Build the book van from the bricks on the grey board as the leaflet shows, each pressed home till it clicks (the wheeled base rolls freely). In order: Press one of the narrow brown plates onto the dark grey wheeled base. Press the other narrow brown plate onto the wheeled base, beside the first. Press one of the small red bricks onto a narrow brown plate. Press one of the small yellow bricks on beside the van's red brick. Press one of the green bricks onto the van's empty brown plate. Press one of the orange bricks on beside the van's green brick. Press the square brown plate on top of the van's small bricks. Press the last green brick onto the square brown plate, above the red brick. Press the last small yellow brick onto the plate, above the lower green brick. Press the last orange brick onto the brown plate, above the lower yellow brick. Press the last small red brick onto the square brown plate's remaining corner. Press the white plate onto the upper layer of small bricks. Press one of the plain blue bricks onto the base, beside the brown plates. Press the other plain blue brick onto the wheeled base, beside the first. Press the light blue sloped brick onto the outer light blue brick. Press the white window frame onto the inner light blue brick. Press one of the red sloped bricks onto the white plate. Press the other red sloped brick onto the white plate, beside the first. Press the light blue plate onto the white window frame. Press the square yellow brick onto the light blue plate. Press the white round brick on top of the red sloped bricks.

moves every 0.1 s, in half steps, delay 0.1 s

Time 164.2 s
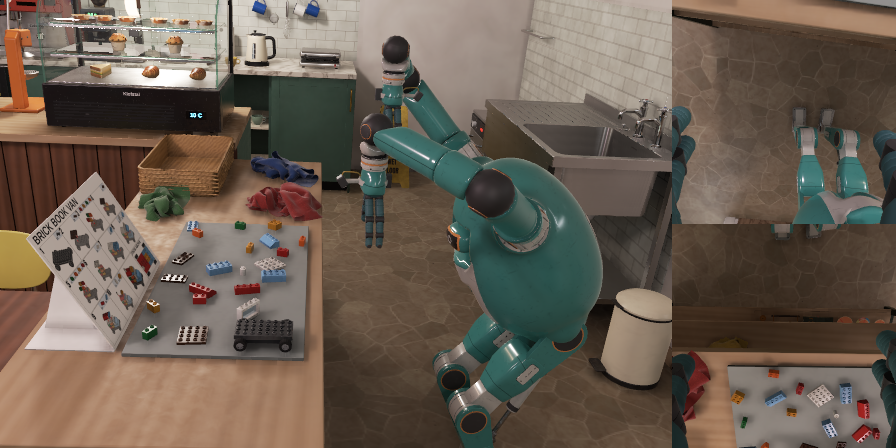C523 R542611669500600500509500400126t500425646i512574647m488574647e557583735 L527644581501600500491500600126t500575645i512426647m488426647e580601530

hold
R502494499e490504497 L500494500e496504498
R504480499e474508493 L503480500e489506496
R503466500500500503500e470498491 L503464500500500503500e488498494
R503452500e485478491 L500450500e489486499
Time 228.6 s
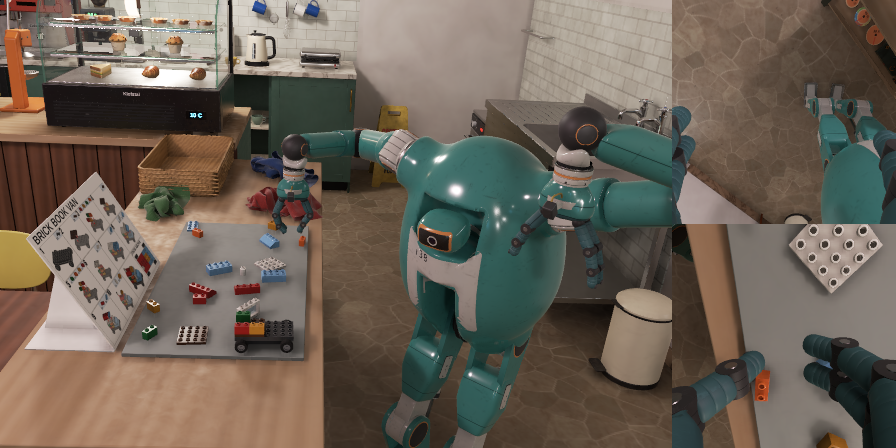C523 R479678663499600499400499505027t500477646i512522646m488522647e532631716 L601617489500600501428500569126t500575645i512426647m488426647e671583486

R527510563502516499500e572518507
R518506542502510499500e546520500
R510504523
hold
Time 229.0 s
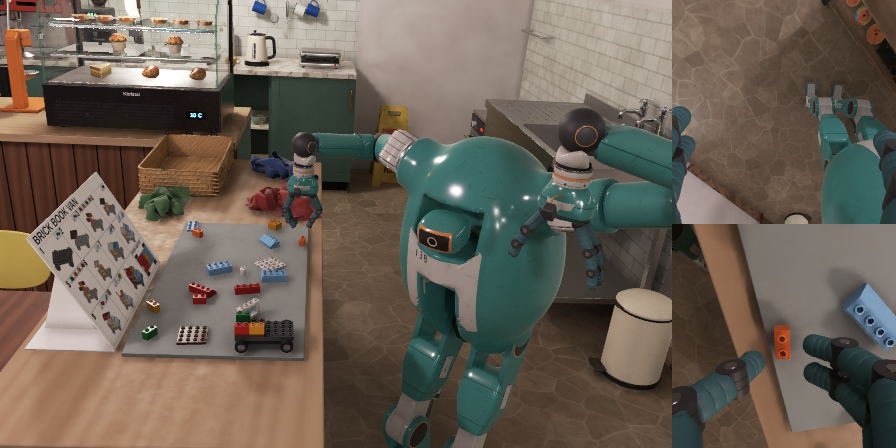C523 R484680674500600500401500514027t500477646i512522646m488522647e544634717 L601617489500600501428500569126t500575645i512426647m488426647e671584486

R501500502
R500500500
hold
R500516500
R500540503
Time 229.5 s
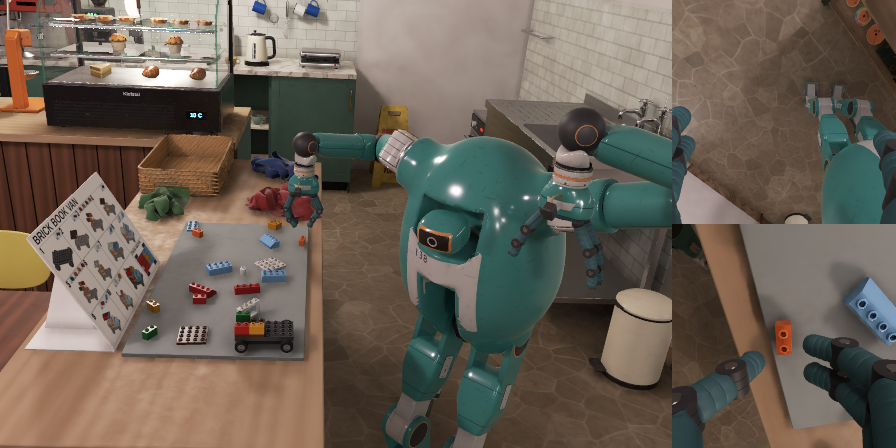C523 R484681674500600500401500514027t500477646i512522646m488522647e544635717 L601617489500600501428500569126t500575645i512426647m488426647e671584486

R500550503
R500546500
R499534498
R500522500
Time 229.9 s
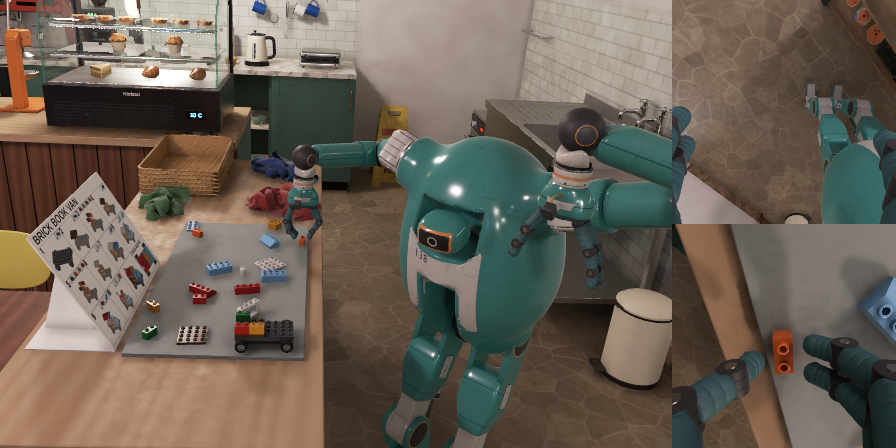C523 R484691674500600500401500514027t500477646i512522646m488522647e546638716 L601617489500600501428500569126t500575645i512426647m488426647e671584486

R500510500
hold
R500500500
hold
Rt500501500m500499500
Rt500505500i500496500m500495500
hold
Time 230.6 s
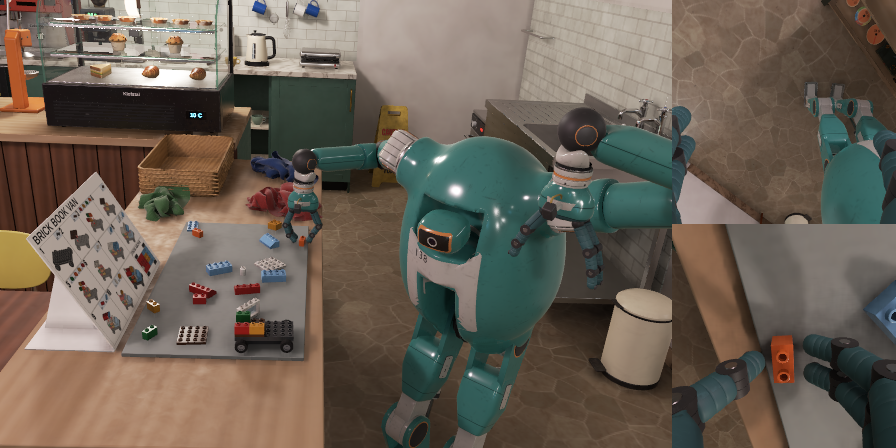C523 R484692674500600500401500514025t500479646i512521646m488521647e546639716 L601617489500600501428500569126t500575645i512426647m488426647e671584486

Rt500505500i500496500m500495500
Rt500505500i500496500m500495500
Rt500505500i500496500m500495500
Rt500505500i500496500m500495500
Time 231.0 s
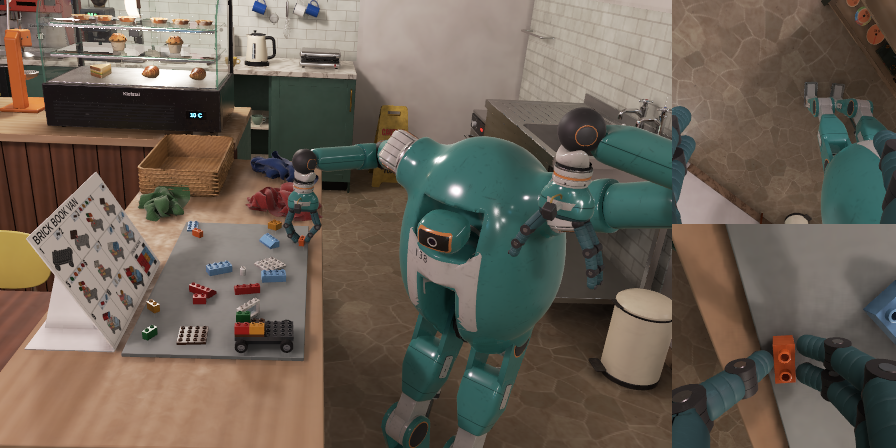C523 R484692674500600500401500514014t500485646i512516646m488515647e546639716 L601617489500600501428500569126t500575645i512426647m488426647e671584486

Rt500501500i500501500m500499500
Rt500508496i500495498m500494497
Rt500515493i500489496m500489495
Rt500519490i500485494m500485493
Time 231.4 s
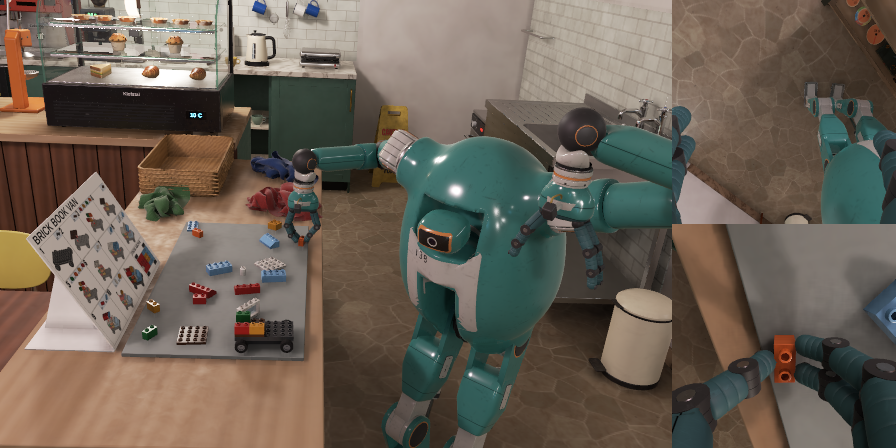C523 R484692674500600500401500514012t500486645i512516646m488514647e546639716 L601617489500600501428500569126t500575645i512426647m488426647e671584486

R499494498t500518491
R499484496m500485494
R491478479500496500500
R481476456500490500500
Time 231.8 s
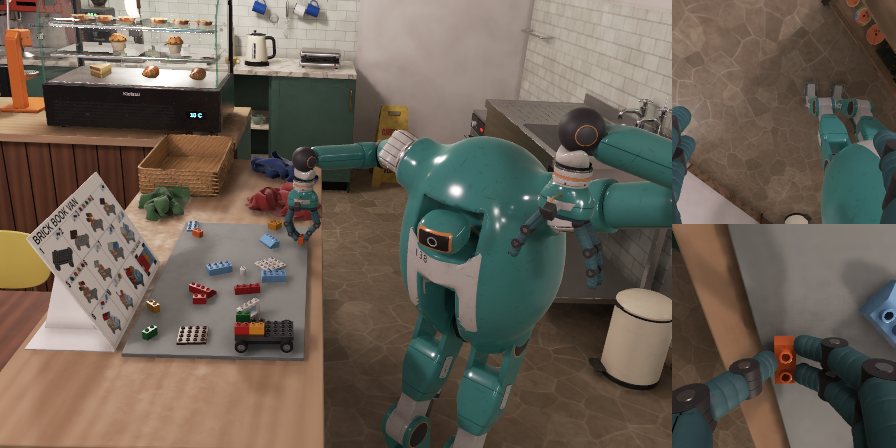C523 R484690673500600500401500514010t500487645i512515646m488514646e545638716 L601617489500600501428500569126t500575645i512426647m488426647e671584486

R470476432500480500500
R465478410500472500500
R463482397500464500500
R463484392499456498500
